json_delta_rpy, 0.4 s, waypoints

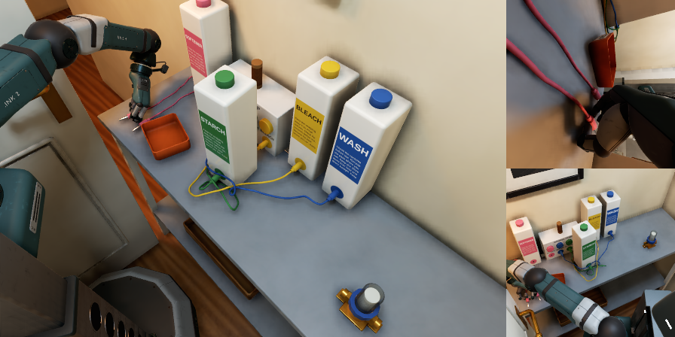R 477 -254 1, -6 61 -79, -100 -10 0, 7, tips 18 30 106, 18 61 108, 6 43 74. Base. Camera -374 -441 760, 58 -14 -80, -25 -97 -1

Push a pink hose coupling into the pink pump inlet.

{"arm": {"position": {"x": 0.0, "y": 0.0, "z": -0.2}, "rotation": {"roll": -0.7, "pitch": -0.4, "yaw": -0.2}, "grip": 0.00, "thumb": {"thumb_x": 1.0, "thumb_y": 10.3, "thumb_z": -4.6}, "index": {"index_x": 2.8, "index_y": -11.6, "index_z": -6.4}, "middle": {"middle_x": 0.0, "middle_y": -0.1, "middle_z": -4.2}}, "base": {"forward": 0.1, "left": 0.0, "turn_left": 0.0}}
